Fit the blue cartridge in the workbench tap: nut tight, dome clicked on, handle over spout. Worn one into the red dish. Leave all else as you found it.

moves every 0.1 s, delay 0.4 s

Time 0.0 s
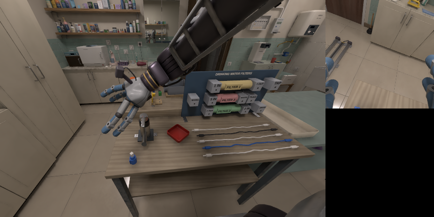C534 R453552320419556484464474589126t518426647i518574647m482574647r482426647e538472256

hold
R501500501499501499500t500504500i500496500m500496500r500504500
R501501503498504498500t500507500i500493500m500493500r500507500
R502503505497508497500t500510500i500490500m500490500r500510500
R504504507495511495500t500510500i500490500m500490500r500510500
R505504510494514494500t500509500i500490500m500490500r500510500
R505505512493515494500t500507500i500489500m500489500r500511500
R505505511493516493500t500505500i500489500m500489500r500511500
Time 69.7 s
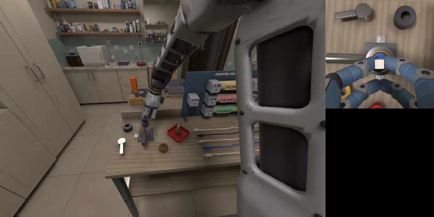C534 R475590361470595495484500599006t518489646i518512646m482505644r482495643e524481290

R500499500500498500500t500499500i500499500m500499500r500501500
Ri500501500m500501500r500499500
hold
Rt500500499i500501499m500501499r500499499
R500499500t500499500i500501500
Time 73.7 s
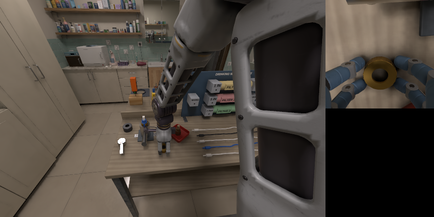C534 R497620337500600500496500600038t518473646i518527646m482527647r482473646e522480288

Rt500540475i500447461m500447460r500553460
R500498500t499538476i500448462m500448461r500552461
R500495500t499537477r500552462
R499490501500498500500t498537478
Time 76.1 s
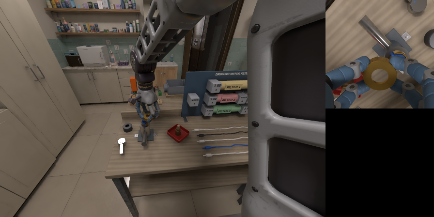C534 R478582355500600500417500555026t520480644i518522645m482521645r482479645e522478282

Ri501448462m501448461r501551462
Ri501448462m501448461r501551462
R500500500500500500500i501448462m501448461r501551462
Ri501448462m501448461r501551462
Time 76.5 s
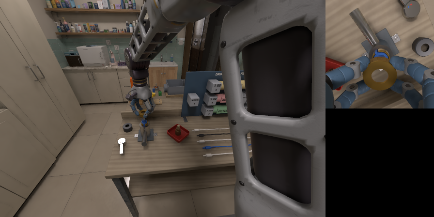C534 R472581360500600500408500540026t520480644i518522645m482521645r482479645e517481287

R500501500500499500500i501448462m501448461r501551462
R500502500501496500500i501448462m501448461r501551462
R500505501502492500500i502448462m501448461r502551462
R500509501503487500500i502448462m502448461r502551462
R500513501504483500500i502448462m502448461r502551462
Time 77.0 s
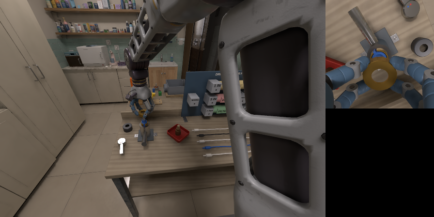C534 R471582360500600500408500538026t520480644i518522645m482521645r482479645e517481287

R500514500504481500500i502448462m502448461r502551462
R500515500504482500500i502448462m502448461r502551462
R500515500504484500500i502448462m502448461r502551462
R500514499504486500500i502448462m502448461r502551462
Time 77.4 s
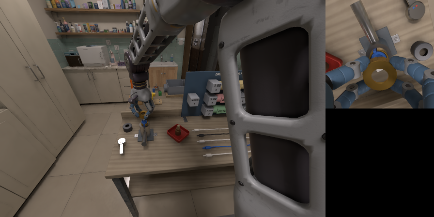C534 R471585361500600503403499524026t520480644i518522645m482521645r482479645e517481287

R500512499503489501500i502448462m502448461r502551462
R501509500502492501500i502448462m502448461r502551462
R501508501501495500500i502448463m502448462r502551463
R501509500500499499500t498536479i502448463m502448462r502551463
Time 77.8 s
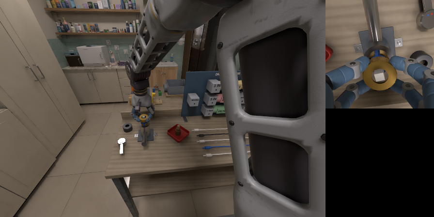C534 R471591361498600509400498499026t520480644i518522645m482521645r482479645e516481287

R500509500500505500500t499536478
R500508500500518500500
R500508500500537500500
R500508500500550500500
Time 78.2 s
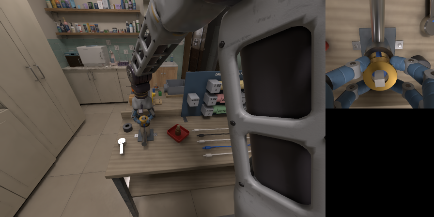C534 R471593361496599511401498488025t520480644i518522645m482521645r482479644e517481287

R500507500500554500500
R499507501500555499500
R499507501500555499500
R500507501500556500500
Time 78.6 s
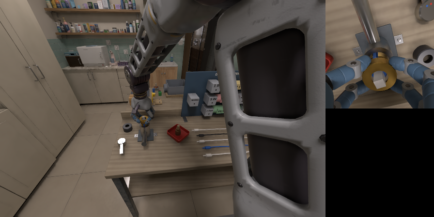C534 R471593361500599512403497525023t521482643i518521644m482521645r482479645e516482287

R500507501500556500500
R500505502500555499500
R500502502500555500500
R500502502500555500500
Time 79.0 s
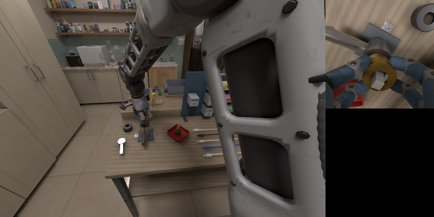C534 R471593361509599508449498586022t521482643i518520644m482521645r482479644e513483290

R501501502500555500500
R500499502500555500500
R500500502500555499500
R500500502500555499500
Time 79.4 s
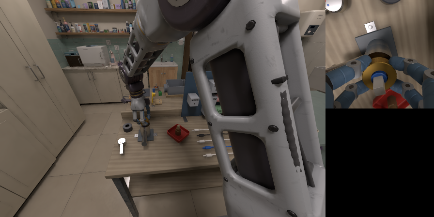C534 R471595361512599499527498596021t522482643i518519644m482520645r482477645e510486294

R500499502500555499500
R500499502500555499500
R500500503500555500500
R500500503500555500500
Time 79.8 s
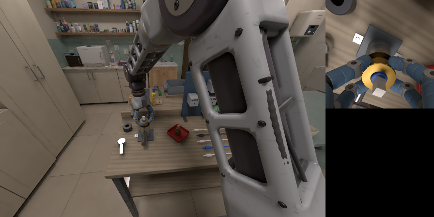C534 R471595361507599490588498548021t522482643i518519644m482520645r482477645e511487297

R499499503499555500500
R499499503499543500500t496533480i500451465m500448461r500553461
R499499503500522500500
R499499503500507500500
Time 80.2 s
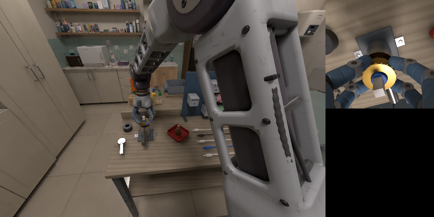C534 R471595361498599489596498471021t522483643i518519644m482521645r482477645e513487297

hold
hold
R499498501t498518492i500470487m500468485r500531486
R499497500500502500500t501500500i500499500m500499500r500501500
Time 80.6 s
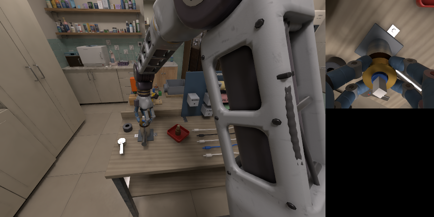C534 R471595360493599490571498430021t521483643i518520644m482522646r482478645e515486296

Rt500499500i500499500m500500501r500500501
Ri500500499m500500499r500500499
Rt499500499i500499499m500499499r500500499
R500499500499496500500i500499499m500499499r500500499
R500499500500477500500t499496500i500502500m500503499r500496500
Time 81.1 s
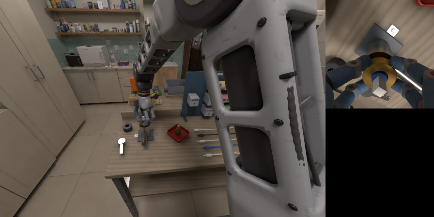C534 R471595360494599491570498428025t522481644i518522645m482523647r482477646e515485295

R499499500500457500500t499492502i500505501m500506500r500495500
R499500500500447500500t498489503i500507502m500506500r500494501
R499500500500445500500t498491502i500506501r500497500
R499500499500445500500t498497501i500503500m500501500
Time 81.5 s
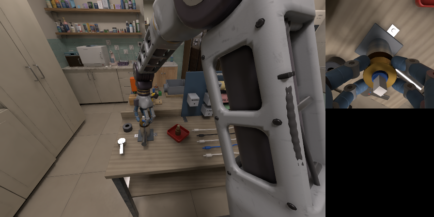C534 R471595360494599490574497433028t521480643i518524645m482525647r482475646e515485296

R499500499500445500500i500501500
R500500500500445500500
R500500499500445500500
R500501499500445500500
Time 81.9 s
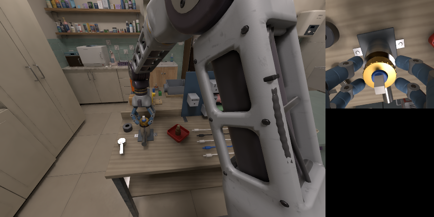C534 R471594360503599489600498503046t519468646i518530646m482531646r482469646e513487297

R500500500500445500500
R500500499500445500500
R499500499500444500500
R500500499500445500500
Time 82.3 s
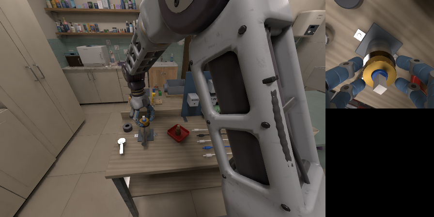C534 R471594360510599494566498575045t518469646i518531646m482531646r482470646e510487296

R501500499500445500500
R501499500500445500500
R500499500500445500500
R501500500500445500500
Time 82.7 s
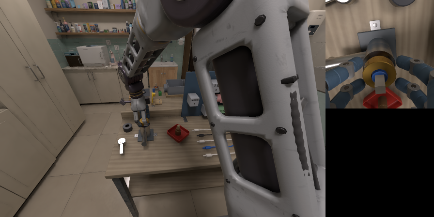C534 R471594360512599503490498599045t518469646i518531646m482531646r482470646e511485292

R501500500500445500500
R501500500500446500500
R500500500500447500500
R501500500500447500500
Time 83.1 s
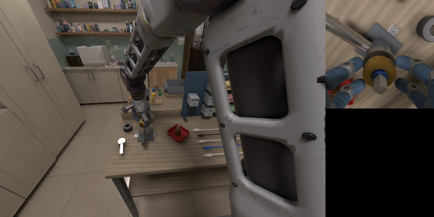C534 R471594360506599510421498561045t518469646i518531646m482531646r482470646e513483289

R501500501500447500500
R501499500500447500500
R500500500500447500500
R500500501500447500500
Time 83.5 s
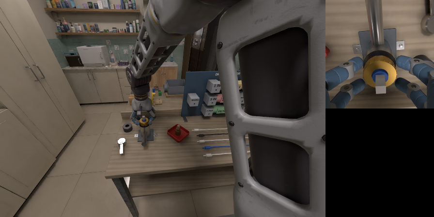C534 R471594360496599511401498486045t518469646i518531646m482531646r482470646e516481287

R500500501500446500500
R500500500500444500500
R500501501500445500500
R500501501500461500500
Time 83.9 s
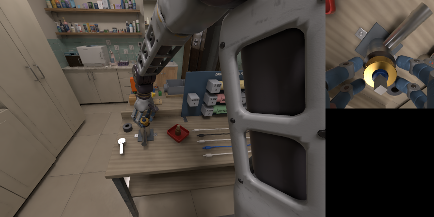C534 R471594360490599505440498420045t518469646i518531646m482531646r482470646e518481288

R500500501500483501500
hold
R500500500500500500500
hold
